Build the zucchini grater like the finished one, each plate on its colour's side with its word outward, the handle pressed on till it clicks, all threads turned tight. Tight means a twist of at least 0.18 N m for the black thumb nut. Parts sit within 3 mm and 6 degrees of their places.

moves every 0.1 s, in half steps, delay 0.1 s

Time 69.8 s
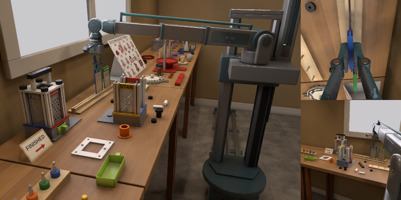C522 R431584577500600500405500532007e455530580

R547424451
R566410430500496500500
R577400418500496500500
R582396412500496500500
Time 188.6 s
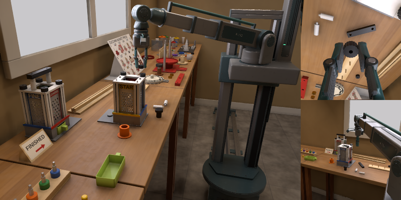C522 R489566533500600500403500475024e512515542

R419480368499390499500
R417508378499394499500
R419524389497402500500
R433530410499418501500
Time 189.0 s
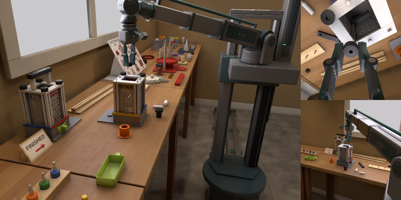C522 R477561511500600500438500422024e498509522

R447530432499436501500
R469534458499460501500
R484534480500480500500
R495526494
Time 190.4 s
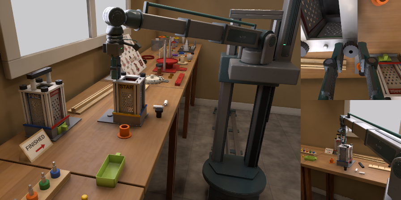C522 R466570497500600500477500403024e488517509

hold
R500500500
hold
hold
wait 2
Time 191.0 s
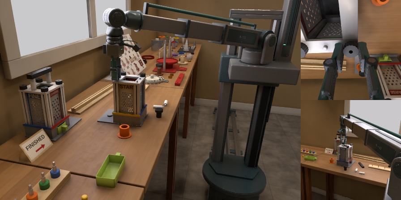C522 R466571497500600500477500403024e488518509

hold
R500500500500550500500
R500500500500598500500
R500500500500638500500
R500500500500650500500
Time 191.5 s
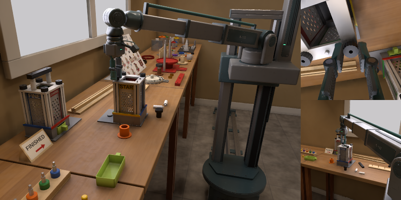C522 R466571497500600500447500415024e488518509

R500500500500654500500
R500500500500654500500
R500500500500654500500
R500500500500654500500
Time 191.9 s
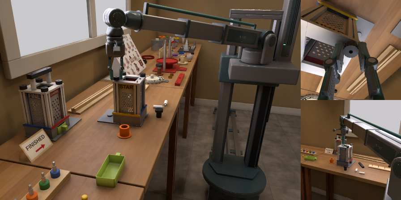C522 R466571497500600500401500488024e488518509

R500500500500654500500
R500500500500654500500
R500500500500652500500
R501500501499652499500
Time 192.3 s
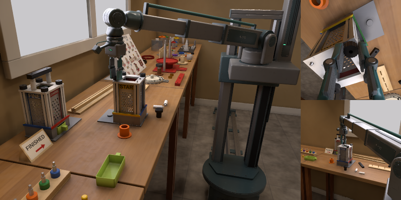C522 R466571497500600500428499570024e488518509

R501500501499654499500
R501500501500654500500
R500500500500654500500
R500500500500654500500
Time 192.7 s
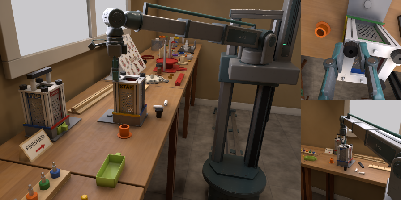C522 R466571497500600500509500600024e488518509

R500500500500654500500
R500500500500654500500
R500500500500654500500
R500500500500654500500
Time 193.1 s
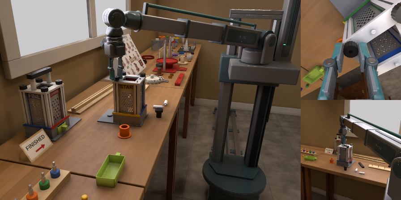C522 R466571497500600500583500555024e487518509

R500500500500654500500
R500500500500654500500
R500500500500654500500
R500500500500644500510
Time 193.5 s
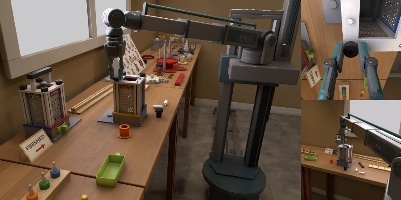C522 R466571497501600500595499470024e487518509

R500500500500600500509
R500500500500542500500
R500500500500464500500
R500500500500402500500
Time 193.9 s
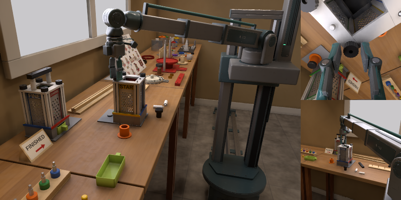C522 R466571497500600500568499426033e487518509

R500500500500364500500
R500500500500350500500
R500500500499346501500
R500500500499346501500
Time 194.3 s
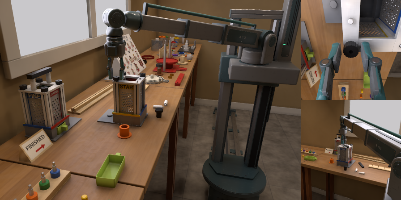C522 R466571497501600500600499492033e487518509

R500500500500346500500
R500500500500346500500
R500500500500346500500
R500500500500346500500
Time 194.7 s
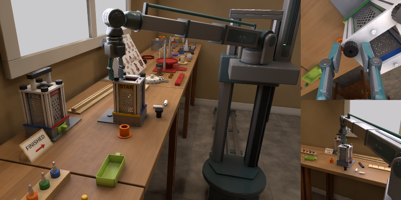C522 R466571497500600500568500573033e487518509

R500500500500346500500
R500500500500346500500
R500500500500346500500
R500500500500346500500
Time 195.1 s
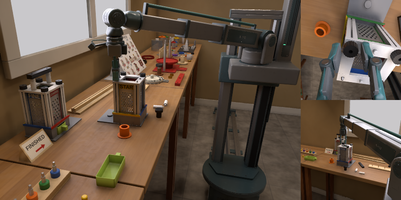C522 R466571497500600500485500599033e487518509

R500500500500346500500
R500500500500346500500
R500500500500346500500
R500500500500346500500
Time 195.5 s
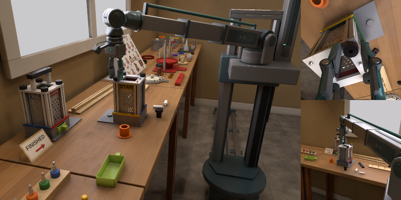C522 R466571497500600500414500550033e488518509

R500500500500346500500
R500500500500346500500
R500500500499346501500
R500500500499354501488
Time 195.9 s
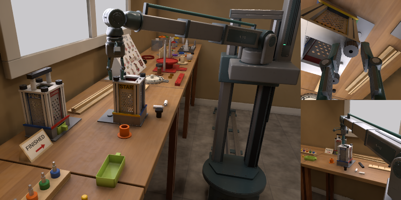C522 R466571497500600500407500464033e488518509

R500500500500398500500
R500500500500458500500
R500500500500538500500
R500500500500598500500
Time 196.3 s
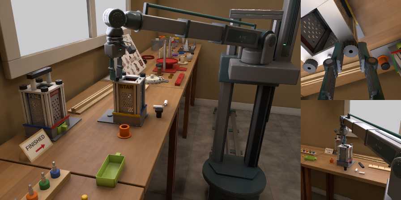C522 R466571497500600500437500422024e488518509

R500500500500636500500
R500500500500650500500
R500500500500654500500
R500500500500654500500
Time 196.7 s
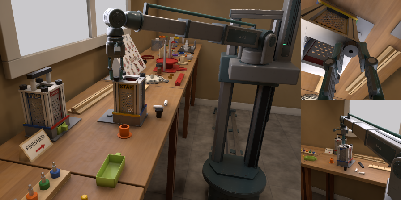C522 R466571497499600500401499486024e488518509

R500500500500654500500
R500500500500654500500
R500500500500654500500
R500500500500654500500
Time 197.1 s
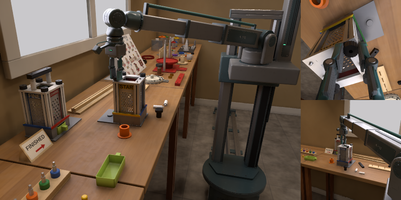C522 R466572497500600500427499569024e488518509

R500500500499654499500
R500500500500654500500
R500500500500654500500
R500500500500654500500
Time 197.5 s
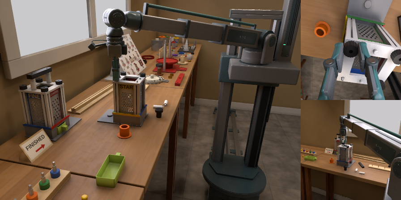C522 R466572497500600500508500600024e488518509

R500500500500654500500
R500500500500654500500
R500500500500656500500
R500500500500656500500
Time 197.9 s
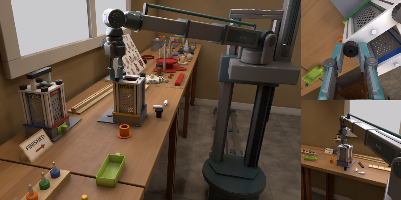C522 R466572497500600500583500556024e487518509

R500500500500654500500
R500500500500654500500
R500500500500654500500
R500500500500646500500
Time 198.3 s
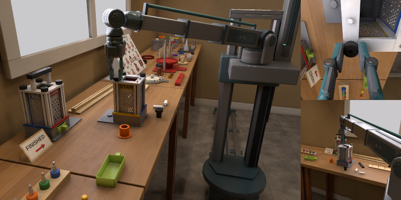C522 R466572497500600500595500470024e487519509

R500500500500604500500
R500500500500556500500
R500500500500520500500
hold
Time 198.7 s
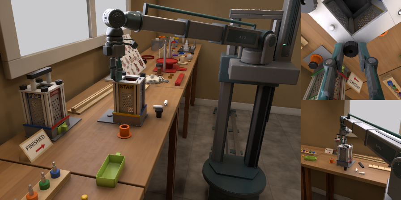C522 R466572497500600500564500424024e488519509

hold
hold
R500500500500496500510
R500500500500484500509
R500500500500444500500
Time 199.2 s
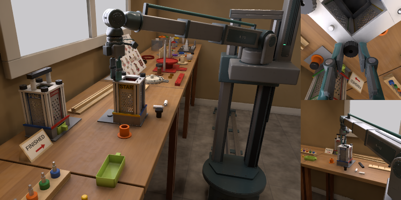C522 R466572497500600500564500423027e487519509

R500500500500398500500
R500500500500364500500
R500500500500350500500
R500500500500346500500
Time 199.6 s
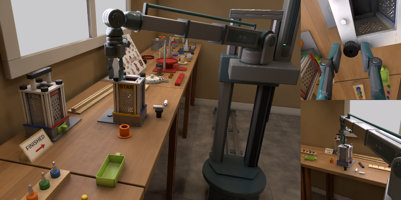C522 R466572497500600500596500471033e487519509

R500500500500346500500
R500500500500346500500
R500500500500346500500
R500500500500346500500
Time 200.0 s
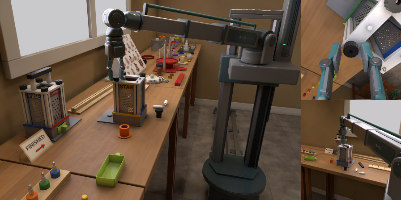C522 R466572497500600500583500556033e487519509

R500500500500346500500
R500500500500346500500
R500500500500346500500
R500500500500346500500
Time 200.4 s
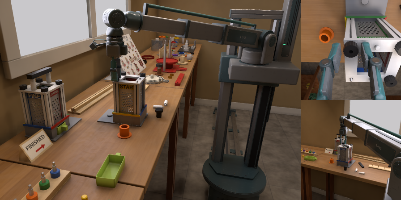C522 R466572497500600500508500600033e487519509

R500500500500346500500
R500500500500346500500
R500500500500346500500
R500500500500346500500
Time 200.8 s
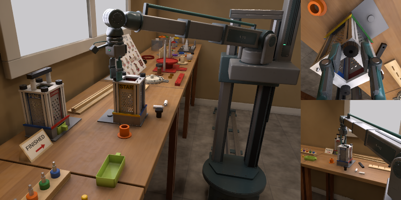C522 R466572497500600500427500568033e488519509

R500500500500346500500
R500500500500346500500
R500500500500346500500
R500500500500346500500
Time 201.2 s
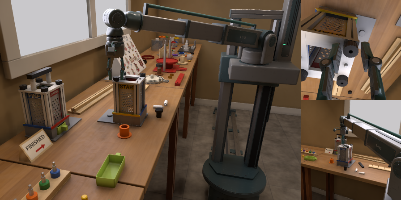C522 R466572497500600500401500485033e488519509

R500500500500354500488
R500500500500400500500
R500500500500458500500
R500500500500536500500
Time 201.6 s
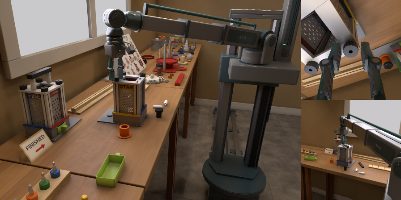C522 R466572497500600500437500422031e488519509

R500500500500598500500
R500500500500636500500
R500500500500650500500
R500500500500654500500
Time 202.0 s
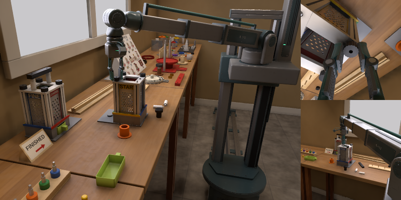C522 R466572497500600500407500464025e488519509

R500500500500654500500
R500500500500654500500
R500500500500654500500
R500500500500654500500
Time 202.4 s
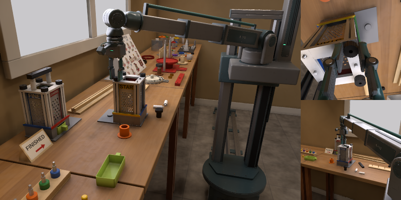C522 R466572497500600500414500551025e488519509

R500500500500654500500
R500500500500654500500
R500500500500654500500
R500500500500654500500
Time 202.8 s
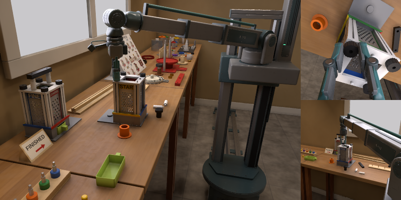C522 R466572497500600500486500599025e488519509

R500500500500654500500
R500500500500656500500
R500500500500656500500
R500500500500654500500
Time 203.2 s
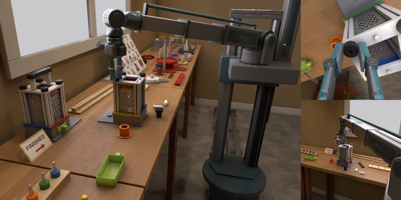C522 R466572497500600500569500573025e488519509

R500500500500654500500
R500500500500654500500
R500500500500654500500
R500500500500654500500
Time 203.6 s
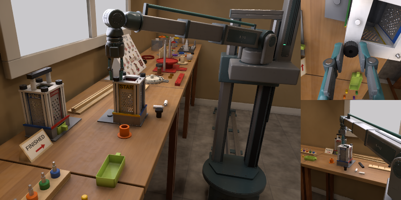C522 R466572497500600500600500492025e488519509

R500500500500646500510
R500500500500602500508
R500500500500542500500
R500500500500462500500
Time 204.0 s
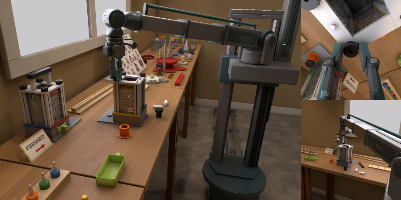C522 R466572497500600500568500426032e488519509

R500500500500402500500
R500500500500364500500
R500500500500350500500
R500500500500346500500
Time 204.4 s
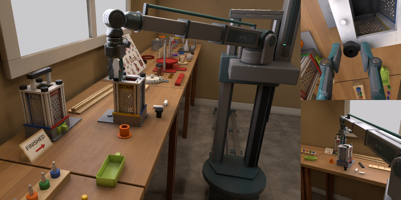C522 R466572497500600500596500471033e488519509

R500500500500346500500
R500500500500346500500
R500500500500346500500
R500500500500346500500
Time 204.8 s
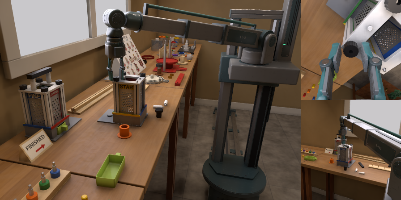C522 R466572497500600500583500556033e488519509

R500500500500346500500
R500500500500346500500
R500500500500346500500
R500500500500346500500
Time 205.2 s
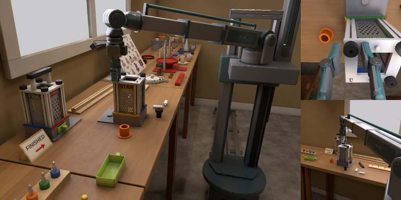C522 R466572497500600500508500600033e488519509

R500500500500346500500
R500500500500346500500
R500500500500346500500
R500500500500346500500
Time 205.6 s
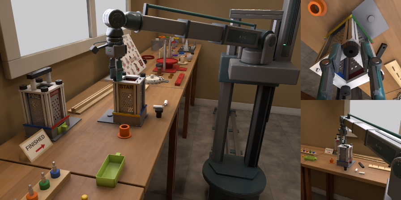C522 R466572497500600500427500568033e488519509

R500500500500346500500
R500500500500346500500
R500500500500346500500
R500500500500346500500
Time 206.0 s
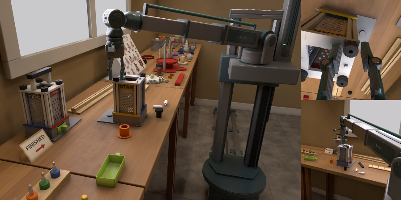C522 R466572497500600500401500485033e487519509

R500500500499354501500
R500500500499396501500
R500500500499444501500
R500500500500480500500
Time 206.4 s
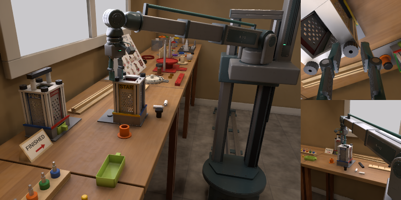C522 R466572497500600499438500422033e488519509

hold
hold
hold
R500500500500504500485
R500500500500516500500
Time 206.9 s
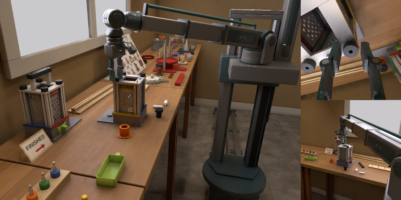C522 R466572497500600500442500419033e487519509

R500500500500556500500
R500500500500598500500
R500500500500630500500
R500500500500642500492
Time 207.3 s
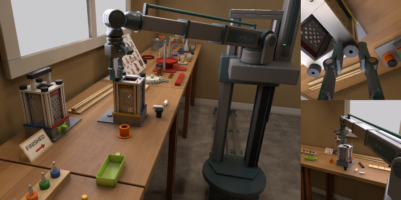C522 R466572497500600500423500436025e488519509

R500500500500646500500
R500500500501648499500
R500500500501648499500
R500500500501648499500
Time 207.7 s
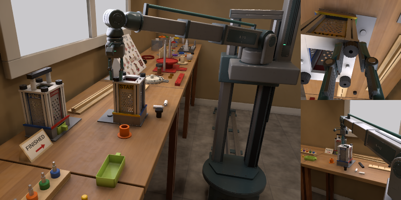C522 R466572497500600500401500514024e488519509

R500500500500648500500
R500500500500648500500
R500500500500648500500
R500500500500648500500
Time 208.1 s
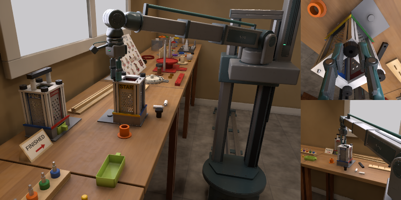C522 R466572497500600500447500584024e488519509

R500500500500648500500
R500500500500648500500
R500500500500648500500
R500500500500646500500
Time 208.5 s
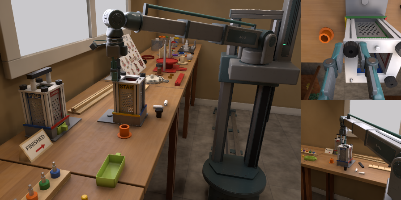C522 R466572497500600500529500596024e488519509

R500500500500646500500
R500500500500644500500
R500500500500632500500
R500500500500614500500
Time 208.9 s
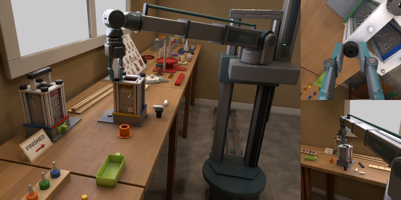C522 R466572497500600500591500541024e487519509

R500500500500590500500
R500500500500570500500
R500500500500552500500
R500500500500540500500
